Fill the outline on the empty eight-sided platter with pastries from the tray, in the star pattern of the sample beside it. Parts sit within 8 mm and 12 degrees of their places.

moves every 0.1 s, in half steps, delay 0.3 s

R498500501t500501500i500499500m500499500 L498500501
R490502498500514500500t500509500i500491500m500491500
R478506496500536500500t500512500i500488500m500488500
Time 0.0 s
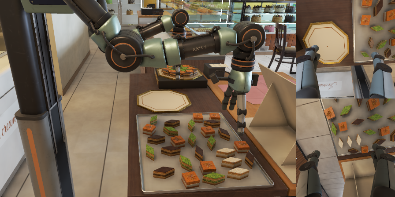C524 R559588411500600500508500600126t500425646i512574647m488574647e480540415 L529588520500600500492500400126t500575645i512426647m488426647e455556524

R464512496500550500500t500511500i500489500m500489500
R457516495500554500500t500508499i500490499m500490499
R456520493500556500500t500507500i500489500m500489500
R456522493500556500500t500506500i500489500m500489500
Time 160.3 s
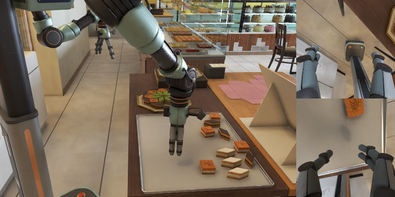C524 R521620421500600500484500401064t500459645i512540646m488540646e479506384 L435588596500600500566500425126t500575645i512426647m488426647e380556546

B480457534
B485468526
B490478517
B495489509
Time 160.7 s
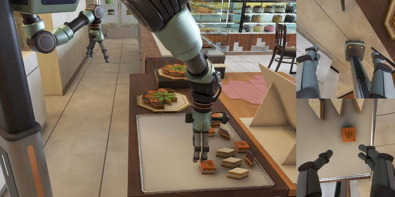C524 R537620414500600500497500400064t500459645i512540646m488540646e499506372 L429588576500600500575500434126t500575645i512426647m488426647e381556519

hold
hold
hold
hold
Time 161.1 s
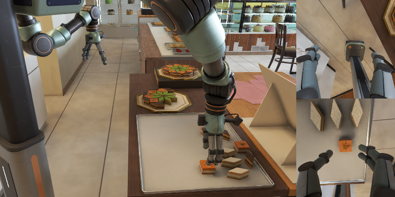C524 R544620411500600500503500400064t500459645i512540646m488540646e509505367 L427588567500600500579500439126t500575645i512426647m488426647e382556508

hold
hold
hold
hold
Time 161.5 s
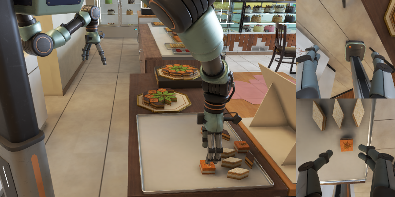C524 R544619412500600500503500400064t500459645i512540646m488540646e509506367 L427588568500600500579500439126t500575645i512426647m488426647e382556508

R501526497t500507500i500493500m500493500
R503554496t500512500i500488500m500488500
R497556499500502500500t500512500i500488500m500488500
R497536499t500512500i500488500m500488500
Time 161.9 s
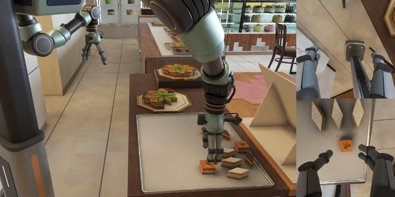C524 R544620412500600500503500400064t500459645i512540646m488540646e509506367 L427588568500600500579500439126t500575645i512426647m488426647e382556508

R498520501t500502500i500499500m500499500
R498512501t500505499i500497500m500497500
Rt500508498i500495499m500495499
Rt500509497i500492498m500493498
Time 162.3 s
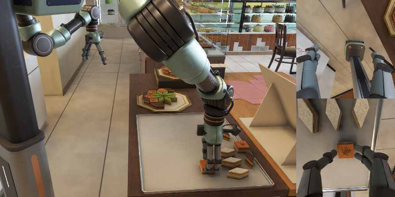C524 R544629411499600500502500400040t500471645i512528646m488528646e500520370 L427588568500600500579500439126t500575645i512426647m488426647e382556508

Rt500509498i500491498m500492498
Rm500492498
R500500500
R500498500t500508498
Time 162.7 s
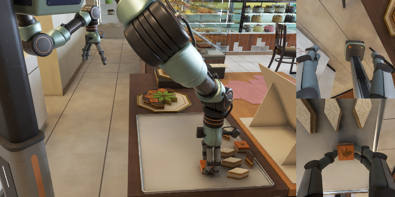C524 R544631411500600500502500400035t500474645i512526646m488527646e498522370 L427588568500600500579500439126t500575645i512426647m488426647e382556508

R500490500t500508498i500493499m500493499
R500476500
R498456501
R495446512500498500500t500509498i500493499m500493499
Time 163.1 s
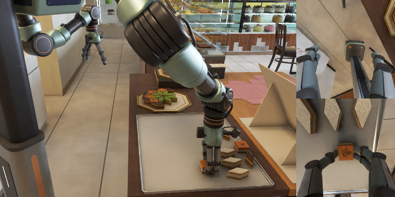C524 R544631411500600500502500400032t500475645i512524646m488525646e499522370 L427588568500600500579500439126t500575645i512426647m488426647e382556508

R488458544500490500500
R483478578500480500500
R479488605500476500500i500492498m500493498
R475490620500476500500
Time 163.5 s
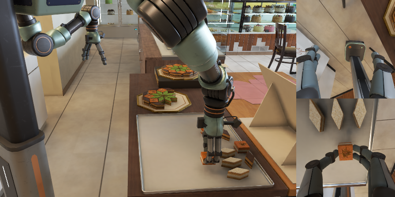C524 R544622413500600499504499400030t500476645i512523646m488524646e505512367 L427588568500600500579500439126t500575645i512426647m488426647e382556508

R472492628500476500500
R474494627500476500500t500507498i500494498m500495498
R473496625500476500500t500506498m500495499
R472498628502474499500i500495498
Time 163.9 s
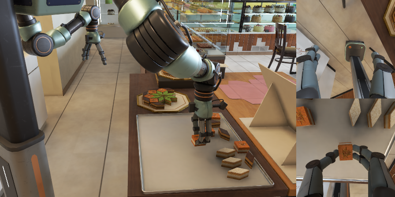C524 R540619436500600500521500402029t500477645i512523647m488523646e499526374 L427588568500600500579500439126t500575645i512426647m488426647e382556508

R473498625500476500500
R472498623500476500500t500507498
R473500625500476500500t500508498i500493498m500494498
R473502625500476500500
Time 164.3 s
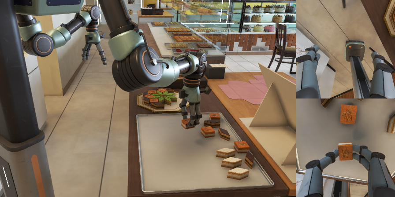C524 R535618463500600500538500408029t500476645i512523646m488523646e488548397 L427588568500600500579500439126t500575645i512426647m488426647e382556508

R473500625502476499500
R474502623502476499500
R473504621501476497500
R474504623501476497500
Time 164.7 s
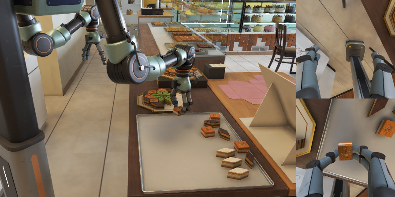C524 R529618490499600500554500416029t500476645i512523646m488523646e480556426 L427588568500600500579500439126t500575645i512426647m488426647e382556508

R476506608500476500500
R480506590500476500500
R487504551
R496500515502496499500
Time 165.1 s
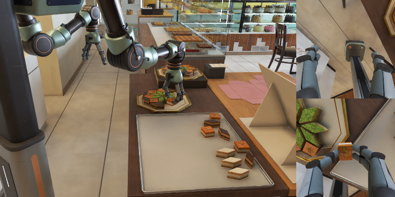C524 R525619517500600500568500427029t500476645i512523646m488523646e477552451 L427588568500600500579500439126t500575645i512426647m488426647e382556508

hold
hold
hold
hold
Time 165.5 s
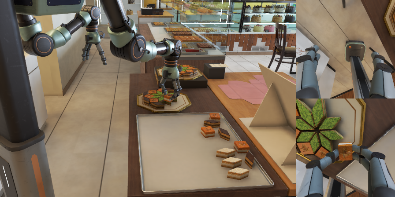C524 R523620526500600499574499433029t500477645i512523646m488523646e479547462 L427588568500600500579500439126t500575645i512426647m488426647e382556508

hold
R499500498
R501500497
hold
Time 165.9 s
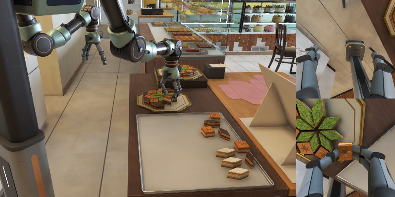C524 R523620526500600500574500433029t500477645i512523646m488523646e479547462 L427588568500600500579500439126t500575645i512426647m488426647e382556508

hold
hold
R498522496
R498544496
R496546497
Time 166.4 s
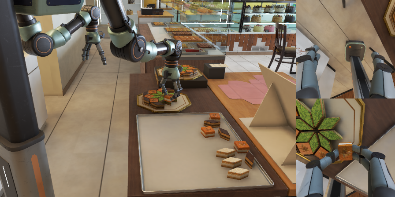C524 R523620526500600500574500433029t500477645i512523646m488523646e479547462 L427588568500600500579500439126t500575645i512426647m488426647e382556508

R496534502
R496522500
R496512500
R497504499
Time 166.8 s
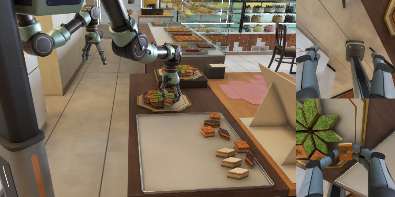C524 R523627526500600499574500433029t500477645i512522646m488523646e480546463 L427588568500600500579500439126t500575645i512426647m488426647e382556508

hold
hold
R500500500t500504499i500497499m500498499
Rt500499500i500499500m500499500
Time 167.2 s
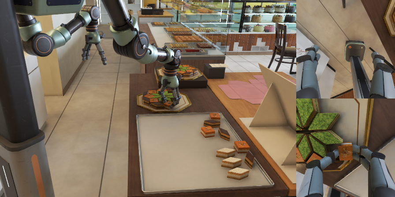C524 R522631526500600500574500433029t500477645i512523646m488523646e481545464 L427588568500600500579500439126t500575645i512426647m488426647e382556508

R499490498t500498500i500502500m500501500
R498478496t500497500i500503500m500503500
R500462496t500497500i500504500m500504500
R505452488t500493500i500507500m500507500
R522462460
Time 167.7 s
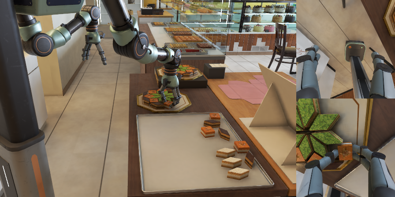C524 R523629526500600500574500433033t500474645i512524646m488524646e481546464 L427588568500600500579500439126t500575645i512426647m488426647e382556508

R542478428500498500500
R556490403501496502500
R565492389501494502500
R567492384500494500500m500501500
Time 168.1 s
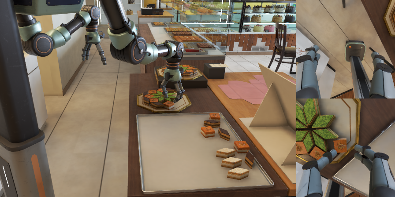C524 R526621521500600500574500433045t500468645i512530646m488530646e479548459 L427588568500600500579500439126t500575645i512426647m488426647e382556508

R567492384
R566494386500496500500
R566496386500496500500
R569496383500494500500i500501500
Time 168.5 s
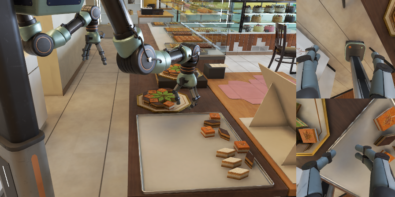C524 R538619500500600501577500436047t500467645i512531646m488531646e486553440 L427588568500600500579500439126t500575645i512426647m488426647e382556508

R566498386
R566498386500496500500
R564498387500496500500
R566500386500496500500
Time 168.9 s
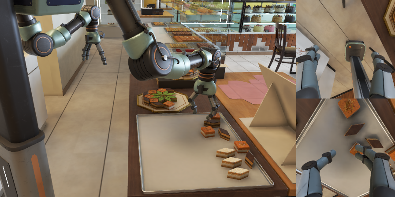C524 R554618473500600501579500439048t500467645i512532646m488532646e497549419 L427588568500600500579500439126t500575645i512426647m488426647e382556508

R566500386500496500500
R564502387500494500500
R564502387
R556506403499496498500
